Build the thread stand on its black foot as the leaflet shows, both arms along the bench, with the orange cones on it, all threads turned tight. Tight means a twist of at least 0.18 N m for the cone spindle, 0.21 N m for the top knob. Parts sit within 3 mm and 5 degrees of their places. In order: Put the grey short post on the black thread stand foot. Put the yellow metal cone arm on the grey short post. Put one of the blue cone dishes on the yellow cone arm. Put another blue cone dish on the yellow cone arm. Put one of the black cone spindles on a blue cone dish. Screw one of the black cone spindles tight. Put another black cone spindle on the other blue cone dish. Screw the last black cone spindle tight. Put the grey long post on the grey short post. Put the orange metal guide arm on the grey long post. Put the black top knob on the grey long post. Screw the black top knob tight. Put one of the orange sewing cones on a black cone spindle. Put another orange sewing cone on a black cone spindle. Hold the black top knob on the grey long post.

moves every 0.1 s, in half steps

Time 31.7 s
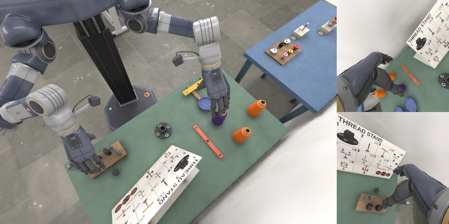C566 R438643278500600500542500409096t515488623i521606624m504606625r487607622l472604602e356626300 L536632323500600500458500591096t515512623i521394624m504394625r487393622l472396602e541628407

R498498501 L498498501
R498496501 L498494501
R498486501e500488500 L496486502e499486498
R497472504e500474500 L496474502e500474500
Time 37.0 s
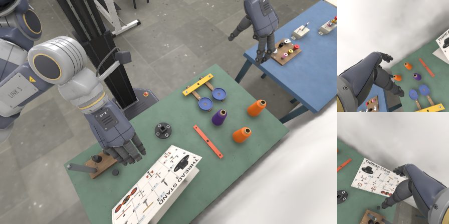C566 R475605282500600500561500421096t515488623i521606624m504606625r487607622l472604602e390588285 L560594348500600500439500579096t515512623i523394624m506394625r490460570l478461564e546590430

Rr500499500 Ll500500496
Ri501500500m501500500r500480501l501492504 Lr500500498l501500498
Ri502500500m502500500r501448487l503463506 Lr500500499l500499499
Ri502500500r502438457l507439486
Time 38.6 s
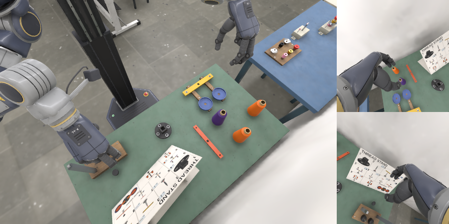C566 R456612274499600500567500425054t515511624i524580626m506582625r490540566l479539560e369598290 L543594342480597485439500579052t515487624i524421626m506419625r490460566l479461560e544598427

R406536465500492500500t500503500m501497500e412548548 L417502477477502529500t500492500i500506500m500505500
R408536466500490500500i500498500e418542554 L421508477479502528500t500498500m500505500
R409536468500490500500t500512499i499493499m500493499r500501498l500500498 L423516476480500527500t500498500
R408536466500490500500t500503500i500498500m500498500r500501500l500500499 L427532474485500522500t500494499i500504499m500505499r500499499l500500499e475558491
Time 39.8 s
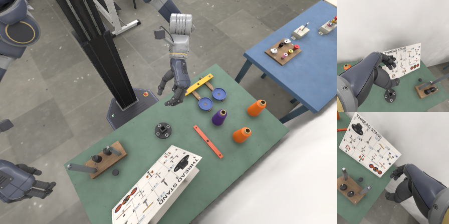C566 R404633254500600500579500439048t515515624i524578625m507578625r490540566l478539560e338617321 L496627321445573459440499580035t515478624i524428626m506428625r490459566l479461559e516640425

L442580473491500509500e412552514
L442580473491500509500e410546515
L442580473491500509500e411536512
L443580472492500511500
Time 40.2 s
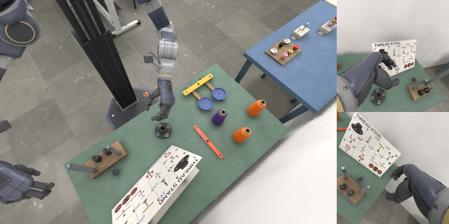C566 R404633254500600500579500439048t515515624i524578625m507578625r490540566l478539560e337617321 L482645314440565455440500580035t515478624i524428626m506428625r490459566l479461559e496650428

L443580472492498511500
L443580472491498509500
L442580473491500509500
L442580473493500508500
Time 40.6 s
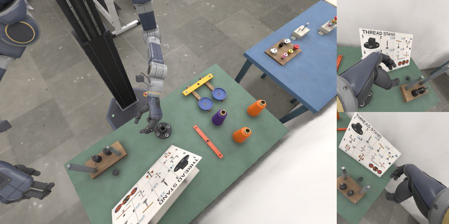C566 R404633254500600500579500439048t515515624i524578625m507578625r490540566l478539560e338617321 L471661308435558451440500580035t515478624i524428626m506428625r490459566l479461559e476653429

L443580472493500508500
L443580472492500511500
L446578473492498511500
L451572472491498509500
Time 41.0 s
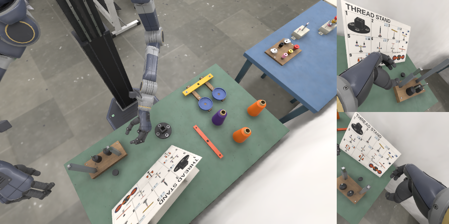C566 R404633254500600500579500439048t515515624i524578625m507578625r490540566l478539560e338617320 L456681300431550448440500580035t515478624i524428626m506428625r490459566l479461559e483653426

L453564476493500508500
L455558477493500508500
L457556476493498508500
L466544480495498507500
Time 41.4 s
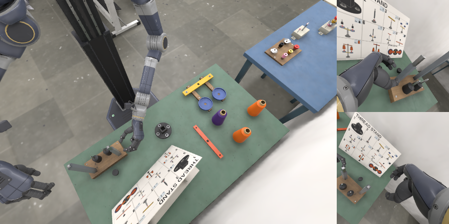C566 R404633254500600500579500439048t515515624i524578625m507578625r490540566l478539560e338617321 L445696294428543446440500580035t515478624i524428626m506428625r490459566l479461559e485652415

L477528487496500505500
L490512494
hold
hold
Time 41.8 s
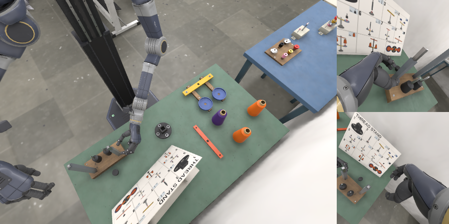C566 R404633254500600500579500439048t515515624i524578625m507578625r490540566l478539560e338617321 L442700292427541445440500580035t515478624i524428626m506428625r490459566l479461559e485651410

hold
L500498500
hold
L501498502
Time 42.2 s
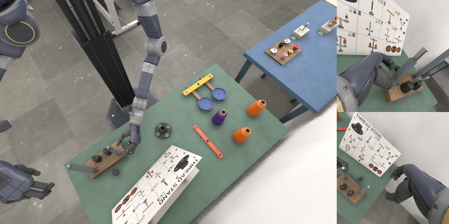C566 R404633254500600500579500439048t515515624i524578625m507578625r490540566l478539560e338617321 L442700292427541445440500580035t515478624i524428626m506428625r490459566l479461559e485651410

R500498504
hold
hold
hold
L496502500
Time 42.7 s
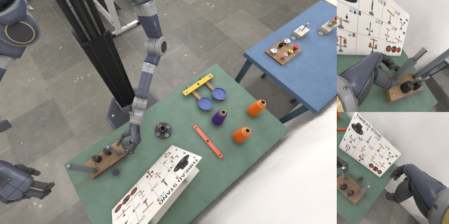C566 R404633254500600500579500439048t515515624i524578625m507578625r490540566l478539560e337617321 L442700292427541445440500580035t515478624i524428626m506428625r490459566l479461559e485651410

L491504496
L483508489501500502500
L477510487t500496500i500505500m500504500e478496473
L481508490t500488500i500513500m500512500e480498479
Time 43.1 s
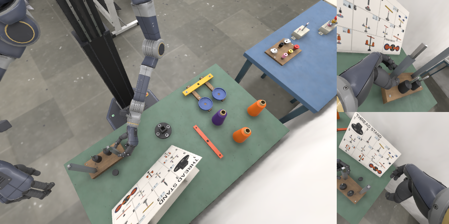C566 R404633254500600500579500439048t515515624i524578625m507578625r490540566l478539560e337617321 L437702290427540445440499580030t515476624i524431626m506430625r490459566l479461559e482651406

L486506496m500512500e490498485
L496502497t500493500m500506500
Lt500501500m500502500
Lt501487496i499508497m500506497r500500499l500500499
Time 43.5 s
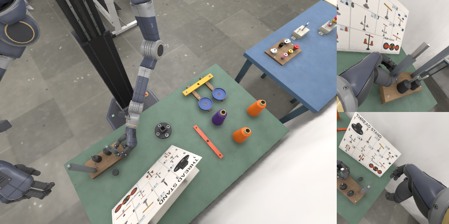C566 R404633254500600500579500439048t515515624i524578625m507578625r490540566l478539560e337617321 L437703289427540445440499580016t515470625i524440626m506439626r490459566l479461559e481650404

Lt503474490i497514495m499512494r500500497l500500497
Lt504468486i497516494m499514493
L499498503t503470487i497515494r500500497l500500497
Li497517493m500514493r500500497l500500498
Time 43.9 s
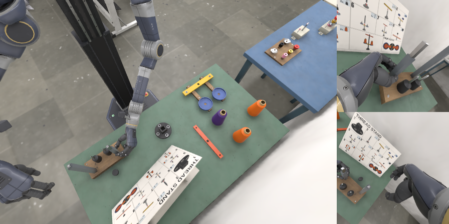C566 R403633254500600500579500439048t515515624i524578625m507578625r490540566l478539560e337617321 L437703289427540445440499580012t515467624i524440626m506440625r490460563l479461556e481650404

Lt503472488l501499498
Lt503474489i498516494m500513494r500500497l501499498
Lt503475491i498514495m499512495l500499498
Lt503477491i498513495r500500497l500500498
Lt502479492m499511495l500500498
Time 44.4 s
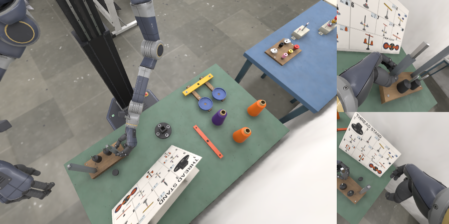C566 R404633254500600500579500439048t515515624i524578625m507578625r490540566l478539560e337617321 L436703289427540445440499580012t515467624i524441626m507440625r491460559l479459553e481650404

Lt502480493i498512496m499510496r499499498l500499498
L502496504t502481493i498511496
hold
Lt502481494r500499499
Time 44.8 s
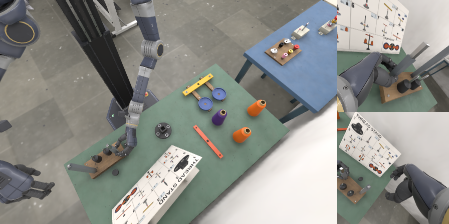C566 R404633254500600500579500439048t515515624i524578625m507578625r490540566l478539560e337617321 L437703289427541445440499580012t515468624i525441626m506439625r490459557l478458551e481651404

hold
Lt503479493i497511496r500499499
L499492503
L499484503
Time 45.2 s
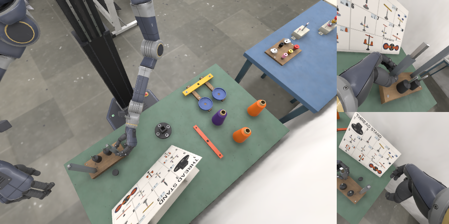C566 R404633254500600500579500439048t515515624i524578625m507578625r490540566l478539560e337617321 L436702289427540445440499580012t515468624i524441625m506440625r490458556l478458551e481651405

L499472503
L502456504
L508448507
L516450512
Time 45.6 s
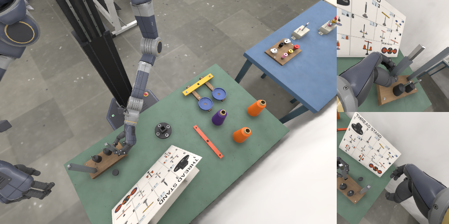C566 R403633254500600500579500439048t515515624i524578625m507578625r490540566l478539560e337617321 L438692290427541445440499580012t514468624i523441625m506440625r490458556l478458551e479652410

L527458517
L540466524501498502500
L546470530e510504540
L553468535e495504546
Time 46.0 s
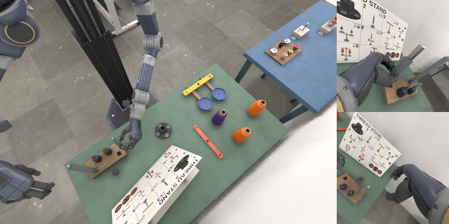C566 R404633254500600500579500439048t515515624i524578625m507578625r490540566l478539560e338617321 L447685295427541445439498579012t514468624i523441625m506440625r490458556l478458551e480653419

L561462540e471504550
L567462543
L576468547501500502500
L582482551
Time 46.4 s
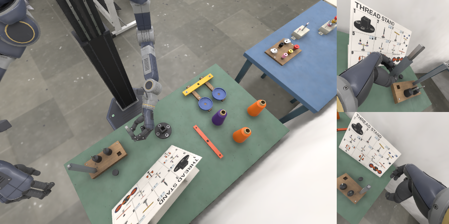C566 R403633254500600500579500439048t515515624i524578625m507578625r490540566l478539560e337617321 L460678303427540445439498579012t514468624i523441625m506440625r490458556l478458551e470653429

L586504553
L586524553
R502498504 L586538553503500501500
L582544551
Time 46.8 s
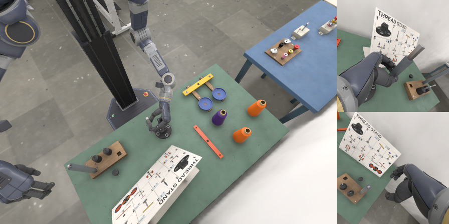C566 R404633254500600500579500439048t515515624i524578625m507578625r490540566l478539560e337617321 L479682314427540445439497579012t514468624i523441625m506440625r490458556l478458551e463653430

L572540545
L556530535501500502500
L539518524
L519510514
